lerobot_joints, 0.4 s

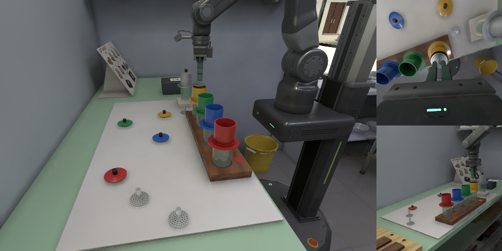R joints 3 23 103 0 54 12, 438 -84 201, 0 0 -100, -25 -97 0, 10. Torso joints 481. Base. Camera 620 716 409, -15 -87 -46, -99 16 1
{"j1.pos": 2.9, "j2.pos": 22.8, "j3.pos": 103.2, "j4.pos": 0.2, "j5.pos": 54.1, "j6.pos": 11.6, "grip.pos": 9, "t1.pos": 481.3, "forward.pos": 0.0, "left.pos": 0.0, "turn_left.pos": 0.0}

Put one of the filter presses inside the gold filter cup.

{"j1.pos": 3.1, "j2.pos": 27.4, "j3.pos": 105.6, "j4.pos": 0.2, "j5.pos": 47.1, "j6.pos": 11.4, "grip.pos": 1, "t1.pos": 481.3, "forward.pos": 0.0, "left.pos": 0.0, "turn_left.pos": 0.0}
